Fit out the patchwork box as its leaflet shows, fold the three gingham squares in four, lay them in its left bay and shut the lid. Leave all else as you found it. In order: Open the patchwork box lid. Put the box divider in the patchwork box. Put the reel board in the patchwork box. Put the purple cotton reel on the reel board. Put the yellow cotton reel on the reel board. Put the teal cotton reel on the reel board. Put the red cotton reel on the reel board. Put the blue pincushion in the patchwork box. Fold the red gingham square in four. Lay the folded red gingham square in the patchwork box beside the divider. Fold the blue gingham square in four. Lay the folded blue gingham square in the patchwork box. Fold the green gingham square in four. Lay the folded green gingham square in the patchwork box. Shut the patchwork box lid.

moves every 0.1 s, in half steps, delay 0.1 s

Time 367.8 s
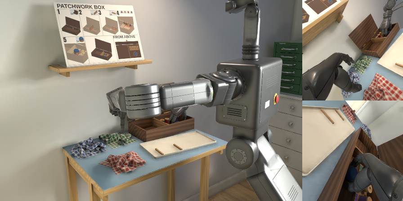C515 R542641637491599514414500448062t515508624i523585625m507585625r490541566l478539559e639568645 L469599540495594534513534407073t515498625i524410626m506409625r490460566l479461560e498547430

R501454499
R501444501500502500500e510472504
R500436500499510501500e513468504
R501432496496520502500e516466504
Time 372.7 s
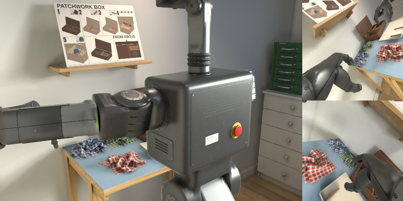C515 R501602554486599510417483554062t515508624i523585625m507585625r490541566l478539559e607558553 L413599492504594534490534407073t515498625i524410626m506409625r490460566l479461560e415547379

hold
hold
hold
hold
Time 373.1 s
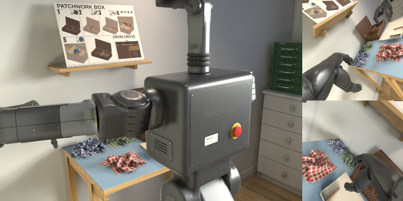C515 R502602554486599509418483554062t515508624i523585625m507585625r490541566l478539559e607558552 L414599493504594534489534407073t515498625i524410626m506409625r490460566l479461560e414547378

hold
hold
hold
hold
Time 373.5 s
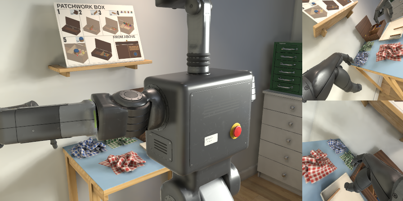C515 R501602554486599510418483554062t515508624i523585625m507585625r490541566l478539559e607558552 L413599492504594534490534407073t515498625i524410626m506409625r490460566l479461560e414547378

R500498500500498500500t500505500i500495500m500496500 L506498505500502500500t500496500i500503500m500504500
R496498502500494500500t500511500i500490500m500490500 L510498510499504501500t500490500i500509500m500510500
R492500503499490499500t500512500i500488500m500488500 L518500519496506502500t500489500i500511500m500512500
R489502503500486497500t500511500i500488500m500488500 L526502527496510502500t499489500i500511500m500512500
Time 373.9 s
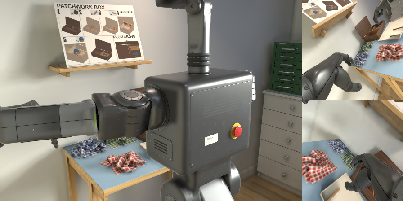C515 R501602554486599509417483553057t515511624i523582625m507583625r490541566l478539559e606558553 L414599493504594534489534407070t516496625i524411626m506411625r490460566l479461560e414547379

R483502506500480497500t500501500i500499500m500499500 L534504537494514503500t499490500i500511500m500512500
R479504508500474497500t500506499i500497499m500497499r500500499l500500499 L541506544493516504500t500491500i500511500m500510500
R478506506500472497500t500502500i500497500m500497500r499500500l501500500 L545510548492518503500t500491500i500506500m500505500
R476510505500470497500t500503500 L545514548492520503500t500499500
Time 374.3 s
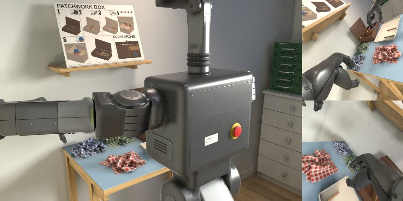C515 R497602555487599507409485540037t515521624i523572625m507573625r490541566l478539559e604557553 L420601500505596529479529407038t515481625i524428626m506428625r490460566l479461560e410545389

R476514505498468496500t500501500i500500501m500499500 L544518547493520504500t500494499i500505499m500505499r500500499l500500499e488492574
R476516505498468496500t500509498i500497499m500496499r500500498l500500499 L543520545493520504500t500498500i500502500m500502500r500499500l500499500e493492575
R476516505500470497500t500501500i500499500m500499500r501500500l500499500 L541522544492520503500t501494499i500504499m500503499r500500499l500500499e497498574
R477520504500470497500t500506499i500495499m500496499r500500499l500500499 L538524541492520503500t500499500i500499500m500499500r500500501l500500501e500506574
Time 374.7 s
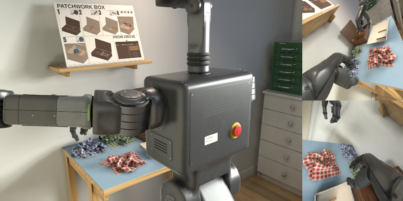C515 R492606556489599503402488518028t515526624i523569625m507568625r490540566l479539559e599556555 L429605511506597522464523409027t515475624i524433625m506433625r490460566l479461559e408543405

R476522502500468497500t500497501i500501500m500502500r500500501l500500501 L537524540493520504500t500501500
R479526502501468496500m500502501 L534528537493520504500
R479526502501468496500 L532528536493520504500t500501500
R479528502501470496500 L531532534493520504500
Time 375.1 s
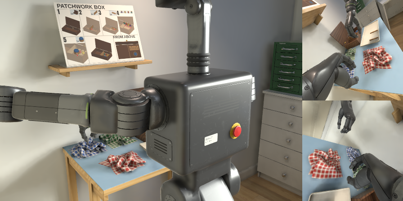C515 R487610557491600501400491499024t515528624i523566625m507567624r490540565l479539559e592558556 L436610518507599516452517414027t515474624i524432625m506432625r490460566l479461560e408545419

R479530502501470496500 L531532532492520503500
R477532501500468497500e456520500 L528534529490520505500
R479532499500468497500e452520499 L524532528493518504500
R479534499501468496500e452524496 L522536526495518506500
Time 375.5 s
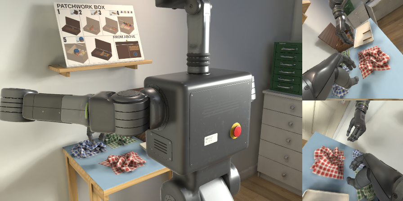C515 R483617557494600500403494477028t515526624i523568625m507569626r490540566l478539560e584563556 L442617525506599508440511421027t515474624i524432625m506432625r490460566l479461560e411550432

R482536499501470496500e447524495 L521542522496514504500
R480540498501470496500 L521546522496512504500
R480546498503472497500 L515548519496510504500
R483552498503474497500 L515548517496510504500
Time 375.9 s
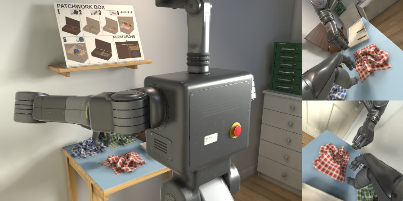C515 R478625558497600499411497455028t515526624i523568625m507569626r490540566l478539560e573567555 L447626531504600503430505428027t515474624i524432625m506432625r490460566l479461560e415555443

R487548499501478499500 L512542511497508503500e518522531
R490540499501482499500 L509532508499506504500
R494526497501488499500 L504522504499504504500
R497512497503492500500 L504512501
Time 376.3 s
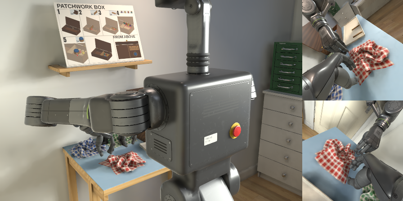C515 R475637557500600499421499438028t515526624i523568625m507569626r490540566l478539560e564574552 L449637535501600500425501434027t515474624i524432625m506432625r490460566l479461560e418560450

R500506497
hold
L500498500
hold
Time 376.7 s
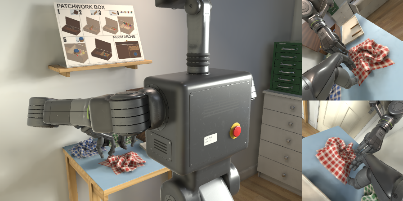C515 R474639557500600500424500436028t515526624i523568625m507569626r490540566l478539560e562575551 L449639535500600500425500434027t515474624i524432625m506432625r490460566l479461560e419561451

hold
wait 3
L501496496
hold
L500498497
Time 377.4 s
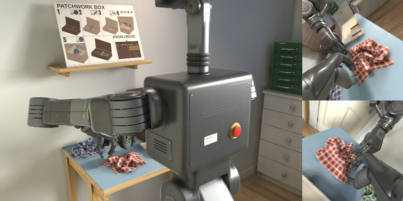C515 R474639557500600500423500436028t515526624i523568625m507569626r490540566l478539560e562575551 L449639535500600500425500434027t515474624i524432625m506432625r490460566l479461560e419561450

hold
hold
R501500499 L501500499
R501502499 L501504499
R501508499 L501508499501502499500
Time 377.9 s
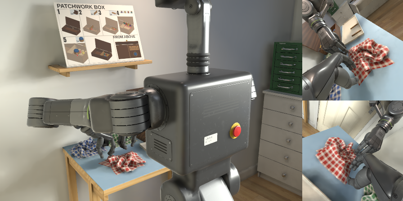C515 R474639557500600500423500436028t515526624i523568625m507569626r490540566l478539560e562575551 L449639535500600500425500434027t515474624i524432625m506432625r490460566l479461560e419561450

R501510499499500501500 L501510499
R500512497 L501512499501500499500
R500512497499500501500 L501512499
R503512497 L501514499501500499500
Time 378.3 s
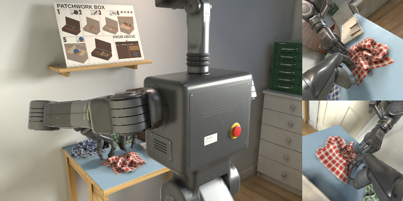C515 R474642557499600499423499436028t515526624i523568625m507569626r490540566l478539560e561576551 L449642535501600501424501435027t515474624i524432625m506432625r490460566l479461560e420564450

R503512497499500501500 L501514499
R503512497 L501514499501500499500
R501512499 L501512499
R501510499 L501508499
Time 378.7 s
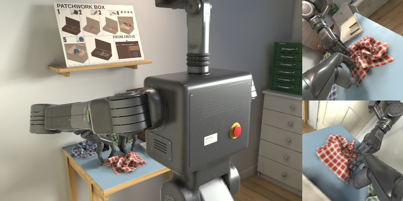C515 R474644557498600498423498436028t515526624i523568625m507569626r490540566l478539560e561578550 L449645535502600501424502435027t515474624i524432625m506432625r490460566l479461560e420567450

R501506496499500501500e496498499 L501504499
Re497496500
hold
hold
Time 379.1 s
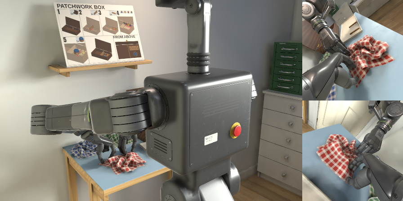C515 R474646557498600498423497436028t515526624i523568625m507569626r490540566l478539560e561578550 L449646535502600501424502435028t515475624i524432625m506432625r490460566l479461560e421568450

Ri500501500m500499499
Rt500501500 Lt500499500l500500499
Rt500508499i500498500m500496499r500500499l501500499 L500502497501500499500t500493499i499504499m500503499r500500498l500500498
Rt501514497i500494499m499493498r500500497l501500497 Lt501486497i499507498m500506498r500500497l501500497
Rt501516496i499492499m499492498 Lt501484496i499508498m500507498r500500497
Rt501512496i499493498m500493498r500500497l501500497 Lt501488497i500506499m500506499r500500497l501499497
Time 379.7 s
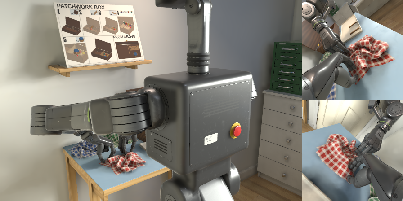C515 R474646557498600498423497436014t516535623i523565624m506563624r490540564l479539558e561579550 L449646535502600502424503435014t516466622i523437624m506436624r490460564l479461558e420568450

Rt500505498i500496499r500500497l501500497 Lr500500497
Rt500502500i500497500m500497500 Lt500497500i500503500m500503500r500500497l500500498
Rt500502500i500498500m500498500r500500497l500500498 Lt500497499i500503499m500503499r500500497l500500498
Rt500504500i500497500m500497500r500501497l500500498 Lt500496499i500504499m499504499r500500497l500500498
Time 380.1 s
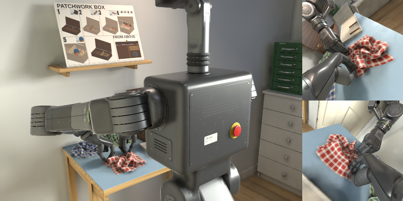C515 R474646557498600498423497436000t516543620i523559624m506558623r490540561l479539555e561579550 L449646535502600502424503435000t516457620i523442623m506441623r490460561l479460555e420568450

Rt500505499i500496499m500497499l500500498 Lt500496499l500499498
Rm500496499r500501498l500501498 Lm500503500r500499498l500499498
Rt500506498i499495499m500495499r500501498 Lt500496499i499503500m500503500l500499498
Li499504500r499499498
Rr499501499l500501499 Lt500495498m500503499l500499499
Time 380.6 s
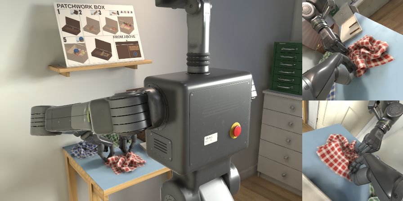C515 R474646557498600498423497436000t516543621i523558624m506557624r490541557l479540552e561579550 L449646535502600502424503435000t516456621i523444623m506445623r491459558l479459552e420568450

Rt501508498i500495499m499495498r499501499 Lt500494498i499505499m500503499r499499499
Rt501508497l500501499 Lm500503499r500498499
Ri499494498m499494497r500501499
Rt500509497 Lt501493498m500504499
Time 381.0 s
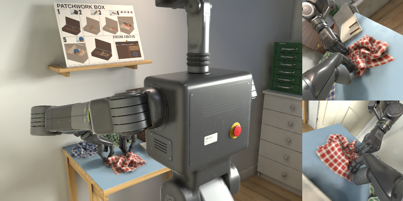C515 R474646557498600498423497436000t516543622i524558625m506556624r490542556l478541551e561579550 L449646535502600502424503435000t516456621i523446624m506445623r490458556l478458551e420568450

L501500499i500505499
hold
Rm500494498 Lt501492497m500505498
Li499505498
Ri499493498
R501496499 L501498499t501491497m499505498
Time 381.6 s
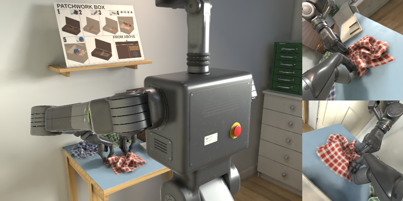C515 R474646557498600498423497436000t516544622i523558625m506555624r490543556l478541551e561579550 L449646535502600502425503434000t516455621i523447624m506446624r490457556l478458551e421568450

R501492499t501510496m500494497 L501494499
R500488500 L501488499
R500482500 L501482499m500506498
R501480499 L501480499
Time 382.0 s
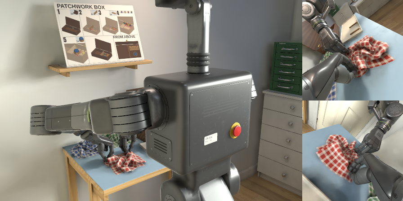C515 R474645557498600498423497436000t516543622i523557625m506555624r490543556l478541551e561578550 L449645535502600502424503435000t516455622i523447624m506446624r490457556l478458551e420568450

R503480497 L501478499i499505498
R501480499 L501480499t501491496
R501480499 L501480499e497484503
R501480499 L501480499
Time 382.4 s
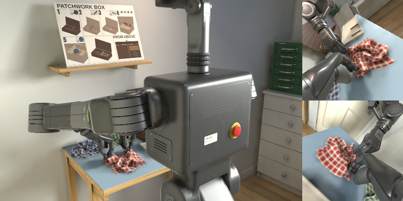C515 R474641557498600498423497436000t517543622i523557625m506554624r490543556l478541551e562576551 L449641535502600502424503435000t516455622i523447624m506447624r490457556l478458551e419565449

R501482499 L501480499
R501484499 L500486497
R501488499i499493498m500498500 L500488497
hold
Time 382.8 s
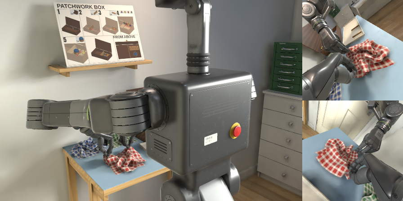C515 R474638557498600498423497436000t516544622i523557625m506550622r490543556l478541551e563575551 L449638535502600502424503435000t516455622i523447624m506447624r490457556l478458551e419563449

hold
Rt501510496
Ri499492497m500498499
hold
R503494497 L501494499
R503490497 L500490497
R503480497 L497482494500502500500
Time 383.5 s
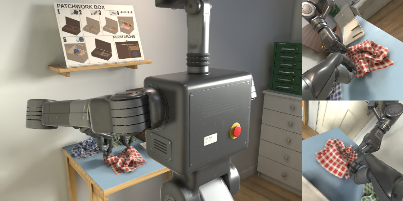C515 R474637557498600498423497436000t516545622i524557625m506549622r490543556l478541551e563575552 L449637535502600502424503435000t516455622i523447624m506447624r490457556l478458551e418562449

R504474496501502499500 L496474493
R505464494 L494464492500502500500
R505458494 L494456489499502501500
R505452494500502500500e510472510 L491452489499502501500
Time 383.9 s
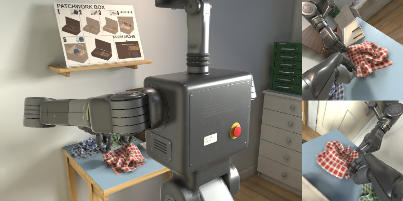C515 R475632556499600498423498436000t516545622i524557625m506549622r490543556l478541551e565572553 L448633534503600502424503435000t516455622i523447624m506447624r490457556l478458551e417560447

R507450496 L491450489499504501500
R506448497500502500500 L491450489e494470492
R504450496500502500500 L493450490500504500500e496468493
R504452496 L494452492
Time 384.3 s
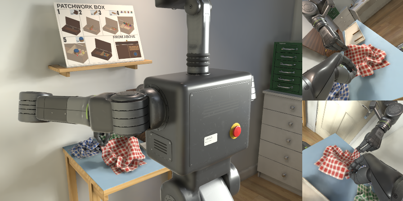C515 R476622555498600498422498437000t516545622i524557625m506549622r490543556l478541551e567567555 L446623532501600501422502437000t516455622i523447624m506447624r490457556l478458551e415554445

R503450497500502500500 L494450495500502500500
R501450499 L494450495499502501500
R501450499501502499500 L494450495
R501450499 L496450496500502500500
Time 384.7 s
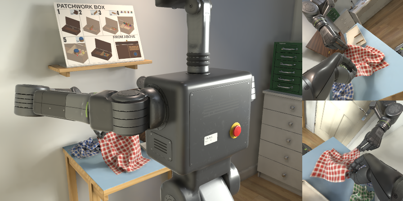C515 R476612555498600499421498439000t516545622i524557625m506549622r490543556l478541551e569562556 L444613530501600501421501439000t516455622i523447624m506447624r490457556l478458551e414548443

R503448500 L496448496500502500500
R501450499500502500500 L494450497499502501500e501476499
R501450499e499472501 L494450500e500472503
R503450500501502499500 L494450500e503474500
